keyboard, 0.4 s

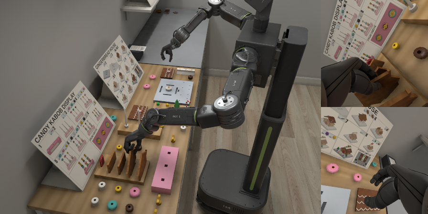R 31 806 1512, 0 100 0, -78 0 62, 33, tips 13 17 105, 20 61 106, 6 64 105, -8 34 55, -18 33 50. L -127 871 804, -7 94 -33, 98 0 -20, 3, tips 13 -33 104, 18 -49 106, 3 -48 106, -8 -34 56, -18 -33 50. Base. Camera 969, -1 62 79, 100 1 0

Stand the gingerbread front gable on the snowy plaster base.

R> x11 thumb 0 1 0 index 0 -3 0 middle 0 -4 0 L> d3 r64 w12 k1 e5 x3
